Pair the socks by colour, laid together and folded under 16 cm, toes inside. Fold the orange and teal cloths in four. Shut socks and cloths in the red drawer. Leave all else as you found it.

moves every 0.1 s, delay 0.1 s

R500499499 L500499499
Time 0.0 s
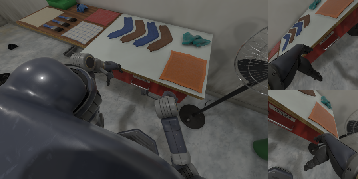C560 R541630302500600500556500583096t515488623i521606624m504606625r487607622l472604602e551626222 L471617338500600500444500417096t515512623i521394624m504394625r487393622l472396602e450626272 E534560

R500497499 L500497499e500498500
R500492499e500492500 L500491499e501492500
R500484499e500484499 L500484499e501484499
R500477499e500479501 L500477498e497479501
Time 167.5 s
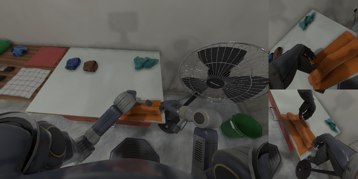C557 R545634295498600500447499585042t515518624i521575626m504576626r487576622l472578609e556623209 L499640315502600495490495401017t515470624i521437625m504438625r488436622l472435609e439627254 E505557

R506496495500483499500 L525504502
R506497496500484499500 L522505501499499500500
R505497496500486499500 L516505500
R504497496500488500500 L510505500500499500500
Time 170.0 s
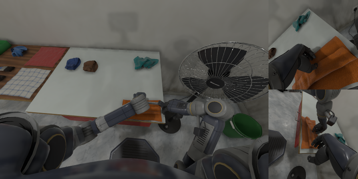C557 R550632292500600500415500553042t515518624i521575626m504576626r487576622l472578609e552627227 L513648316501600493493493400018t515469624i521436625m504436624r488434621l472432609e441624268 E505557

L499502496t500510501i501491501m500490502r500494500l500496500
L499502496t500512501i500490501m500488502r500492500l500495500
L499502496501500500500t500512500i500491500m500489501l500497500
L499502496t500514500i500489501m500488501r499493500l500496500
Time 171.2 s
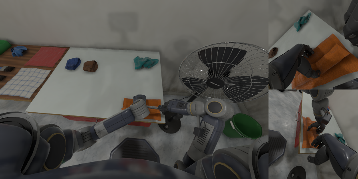C557 R550632292500600500415500553042t515518624i521575626m504576626r487576622l472578609e552627227 L512648313502600497493497400069t515496623i521412624m504412624r488417621l472417609e441626262 E505557

L500501495t501482500i500511500m500507500l500502500e498500497
L499502495500500500500t500492500i500504500m500503500r500499500l500498500e499501496
L499502495t500504500i500497500m500499500r500495500l500495500e500501495
L499501496t499517501i500488501m500492501r500488500l501491500
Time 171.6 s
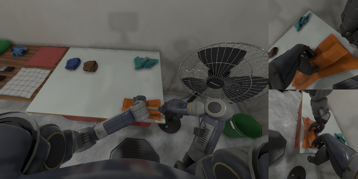C557 R550632292500600500415500553042t515518624i521575626m504576626r487576622l472578609e552627227 L512648311502600498493498400044t516479624i521422625m504418625r488421621l472420609e441626260 E505557

L499501496t499510500i500496500m500500501r500497500l500497500
L499502495t500515500i500490500m500492501r500493500l501496499
L500502495i500494499m500495500r500497500
L500502495t501517499i500486499m499488500r500490500l500492498
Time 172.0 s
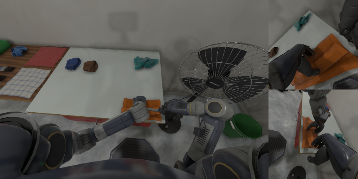C557 R550632292500600500415500553042t515518624i521575626m504576626r487576622l472578609e552627227 L512648310502600498493498400064t515492625i521414626m504413626r488413621l473413609e441626259 E505557

L499502496t500510499i500491499m499492500r500495500l500497499
L499501496t500509498i500487498m500487499r500492500l500493497
L499501496t500502500i500489498m500489499r500493500l499493497
L499502496i500490498m500489499r500494500l500494497
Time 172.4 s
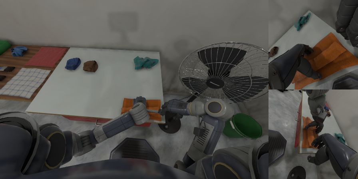C557 R550632292500600500415500553042t515518624i521575626m504576626r487576622l472578609e552627227 L512649308502600498493498400091t515507624i521401625m504402625r487404622l473406607e441627257 E505557

L499501497l500496498
Li500499500m500497500l500498499
Li500501501m500500501l500499500
L500501499i500506502m500502501
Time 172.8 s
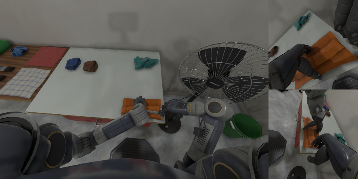C557 R550632292500600500415500553042t515518624i521575626m504576626r487576622l472578609e552627227 L512649307502600498493498400096t515508624i521392623m504392624r487398622l472399604e441627255 E505557

Li500507502m500503501
Li500506502m500504501
Lm500504501
Lm500504501
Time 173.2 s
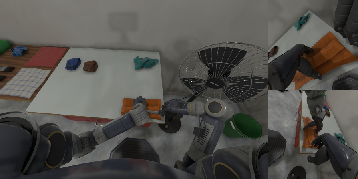C557 R550632292500600500415500553042t515518624i521575626m504576626r487576622l472578609e552627227 L512649308502600498493499400096t515508624i521399626m504395625r487398622l473400604e441627255 E505557

Rt500501500i500499500m500499500r500499500l500499500 L499499498t500490500i500505499m500509500r500509500l500507503
R499500500499502500500 L499494498t500486500i500509499m500512500r500512500l500510504
R499500502499504500500 L499490499t500488500i500510499m500512500r500512500l500511504
R498500504500505499500 L499487500499500500500t500488500i500511500m500512500r500512500l500513501
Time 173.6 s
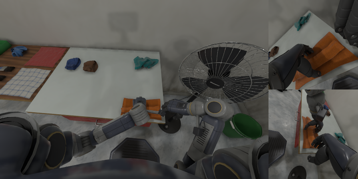C557 R549632292500600499416500555041t515519624i521574626m504575626r487575622l472577609e552627227 L512647307502600498493498400076t515497624i521407625m504405625r487408622l473411609e441627257 E505557

R497500506499507499500 L498488501498500500500t500486500i500513500m500512500r500512500
R497500507499509500500 L495491503i500513500m500512500r500512500l499506499
R497501509499511500500 L491495505499501500500t500496500i500506500m500511500r500505500l499501499
R496501510498512500500 L486497507498501500500t500498500i500505500m500505500r500504500l500502500
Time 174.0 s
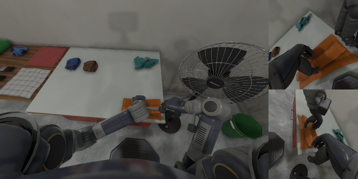C557 R549632295500600498423501564041t515519624i521574626m504575626r487575622l472577609e552627226 L511643308501600496493496400047t515483624i521422625m504420625r488423622l473422610e441626262 E505557

R496501511498514500500 L483497509498501499500t500501500i500501500m500499500l500501500
R496501512499515499500 L479497512498502499500t500495500i500504500m500500499e495502487
R496502513499515499500 L477497513498502499500t500498500i500502500m500503500
R496502514498515500500 L476497513498502499500t500495499i500503500m500502500
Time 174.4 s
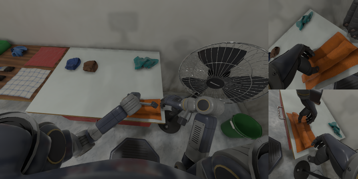C557 R547633301500600495438504579041t515519624i521574626m504575626r487575622l472577609e553627226 L503641313502600492490493401042t515481624i521425625m504423625r488425622l472423609e440626257 E505557

R495502514498516500500 L477498513498502500500t500501500i501500500m500502501
R495502514498516500500 L477498513498502500500m500501500
R495502514498516499500 L479498512i500499500
R495503515498515499500 L482499510499501499500
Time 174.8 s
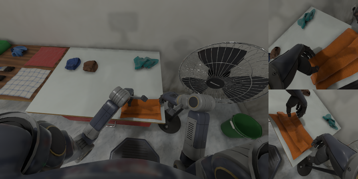C557 R545634307498600492459507591041t515519624i521574626m504575626r487575622l472577609e554628228 L493641319503599489488489401040t515480624i521426625m504426625r488425622l472423609e439627252 E505557

R495503514498514500500 L486499508499501499500
R496503514499514500500 L490499506499501500500
R496503513499513500500 L494500504
R495503512499511500500 L498501502
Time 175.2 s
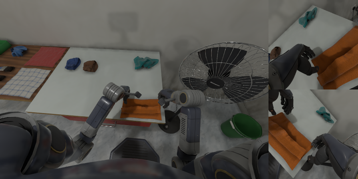C557 R543635314497599489479510597041t515519624i521574626m504575626r487575622l472577609e553628232 L487640322503599487486488402040t515481624i521426625m504426625r488425622l472423609e438627252 E505557

R495503511499510499500 L501501501
R495504510499508499500 L501502501
R496504509499506500500 L501504500
R497504508500504500500 L500505500
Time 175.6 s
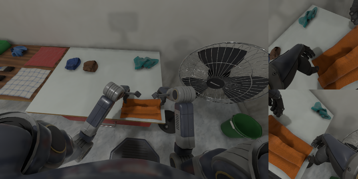C557 R541637319496599488493512599041t515519624i521574626m504575626r487575622l472577609e552628236 L487641323503599488486488402040t515481624i521426625m504426625r488425622l472423609e438627253 E505557

R497506506500502500500 L501504500
R496509505500501500500 L501503500
R496510505 L501503500
R497510503 L500502500
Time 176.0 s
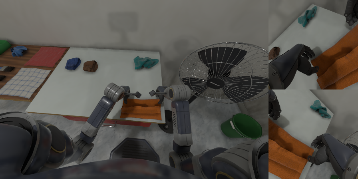C557 R539640322495599487496512599041t515519624i521574626m504575626r487575622l472577609e552628238 L488643324503599487486488402040t515481624i521426625m504426625r488425622l472423609e439627251 E505557

R498507502 L500501499
hold
hold
hold
R500502499 L500501499
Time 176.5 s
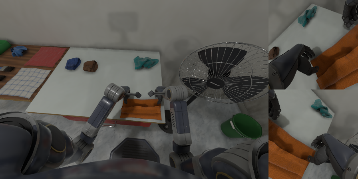C557 R539643323495599488496512599041t515519624i521574626m504575626r487575622l472577609e552628237 L488644324503599488486488402040t515481624i521426625m504426625r488425622l472423609e439627251 E505557

R500504499 L500504498
R500507498 L500507498
R500509498 L500508497
R499511498 L500509497
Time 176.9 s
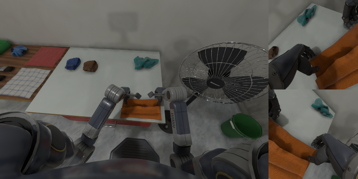C557 R539645323495599488496512599041t515519624i521574626m504575626r487575622l472577609e552628236 L488646323503599487486488402040t515481624i521426625m504426625r488425622l472423609e441627248 E505557

R499511498 L499509497
R499508499 L499507498
R500505499 L500504498
L500503498
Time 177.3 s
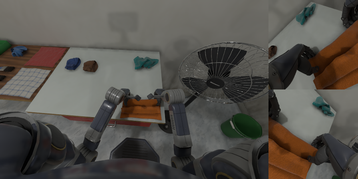C557 R538649323495599488496512599040t515519624i521574626m504574625r487575622l472577609e553628234 L488649323504599488486489402040t515481624i521426625m504426625r488425622l472423609e445628243 E505557

Rt501500500
L500503499m500499501
hold
R500503498t500503500i500498499m500499500r500498500l500498500 Lr500503500l500503500
Rt500505499i500497499r500493500l500494500 L499503498t500493499i500502500m500501500r500506500l500506500
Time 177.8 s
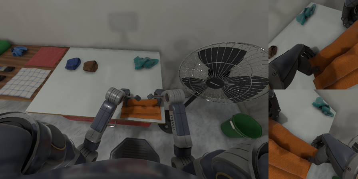C557 R538649323495599489496511599040t515519624i521574626m504574625r487575622l472577609e553628234 L488649323504599488486489402039t515481624i521426625m504427625r488425622l472423609e445628242 E505557

R500503497t501510499i499494499m500498500l500494500 L499503497t501486497i500506499m500503499
R500502496t501515497i499492499m500497500 L499503496t501479495i500510498m500505499
R500502495t501518496i500491499m500495500r500498500l500498500 L500502496t501483496i500509499m500505500r500502500l500502500
R500502495t501515496i500492498m500494499r500497500l500497500 L500501496t501489497i500506499m500504500r500503500l500503500
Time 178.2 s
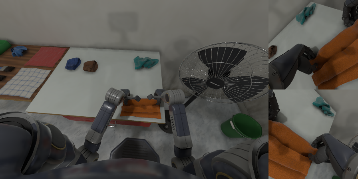C557 R538649322495599488496512599023t516530623i521566624m504571624r487568622l472571609e554628233 L488650322503599488486489402019t516466621i521434624m504430624r488431622l472429609e447628241 E505557

R500501496i500493499m500495500r500496500l500496500 L500501496t500493499i500505499m500504500r500504500l500504500
R500501496t500506499i500494499m500496500r500495500l501495500 L500501496i500506499m500504500r500504500l500504500
R500500496t500506499i500494499m500496500l501496500 L499500495t500494499i500507499m500504500r500503500l500504500
R500500496t500507499i500493499m500496500r500496500l500496500 L499500495t500494498m500504499r500503500l500503500
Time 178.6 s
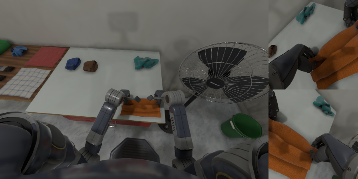C557 R538650321495599488496512599008t516540621i521562624m504565624r487563622l472566609e554628232 L487650321503599488486489402010t517460621i521436624m504434624r488436622l472433609e448628239 E505557

R500500496t500507498i499492498m500496499r500497500l500497500 L500501496t500493498i500508498m500505499r500503500l500503500
R500501495t500508498i499491498r500497500l500497500 L500501496t500492498r500503500l500503500
R500501495t501508497m500496499r500497500l500497500 L499501496i499508498e508499494
R500501496t501509497i500491497 L499501496t500491497i499509498m500504499r500502500e508499494
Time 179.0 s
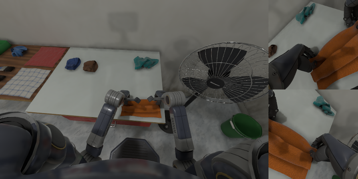C557 R538649320495599488496512599006t516541621i520561625m504562624r487560622l472561609e555628231 L487649320503599488486488402008t517460621i521437624m504436624r488439622l472437609e451627236 E505557

R500501496i500490497m500496499r500498500l500498500 L500501496m500505499r500502500l501501500e506499494
R500501496m500496499 L500501496l500502500e505498495
R500501496l500499500 L499501496t500490496i500510497r500502500l500502500
R500501496t501510496i500490497m500496499r500499500l500499500 L499501496m500505498
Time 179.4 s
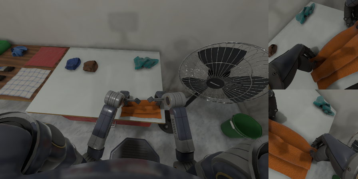C557 R538649319495599488496512599005t516540621i521561625m504561624r487557622l472559609e555628230 L487649319503599488486488402007t517460622i520438625m504437625r488441622l472439609e453627234 E505557

R500501496m500496499
Ri499489497r500499500 L500501498
Rr500499500l500499500
Rt501511496m500496498
Rm500495498r500499500l500499500
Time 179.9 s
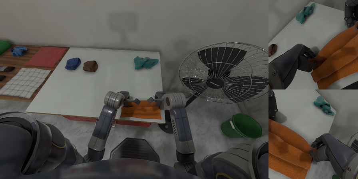C557 R538649318495599488496512599005t516540622i521560625m504560624r487556622l472557609e555628229 L487649318503599488486488402007t517459621i521438625m504438625r488442622l472440609e455627232 E505557

Rt501512496r500499500
Ri500489497r500499500
Rr500499500l500499500
Ri500488496
R501501498r500499500
R501500498t501513495 L500499498
R500498498500500500500 L500497498500500500500
R500495498501500500500 L500495498501500500500
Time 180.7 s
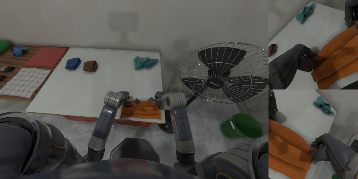C557 R538649318495599488496512599005t517540622i522560626m504560625r487555622l472556609e555628229 L487649318503599488486488402007t517459621i521438625m504438624r488442622l472440609e455627232 E505557

R500492498502500500500 L500492498502500500500i500510497l500501500
R500490497502500500500 L500490498502500499500m500504499
R500490497502500500500m501495498 L500490498502500499500t500490496r500501500
R500490497502500500500 L500490497502500500500t500489496
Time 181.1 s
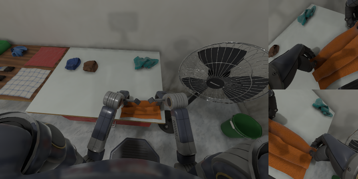C557 R538646317495599490496510599005t517540622i522560626m504560625r487554622l472556609e555628228 L487646317504599490486491401006t517459621i521439625m504440624r488442622l472441609e455627232 E505557

R499489496503500500500 L500489497502500500500
R499488495503500500500r500499500 L500488496503500500500i499510497m501504499
R499487493503500500500 L499487495503500499500
R500486492503500500500 L499487493503500499500t500489496r500501500l500501500
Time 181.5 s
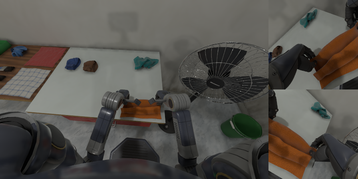C557 R538641316495600494496506600005t517540622i522560626m505559625r487554622l472556609e556627227 L487641316504600494486495401005t517459622i521438625m504440625r488443622l472441609e455626231 E505557

R500485491503500500500 L499486493503500500500i500511497
R499485491502500500500 L499485493503500500500t500488496
R499485492502500500500 L499485494
R499486493 L499486494501500500500m500505498r500501500
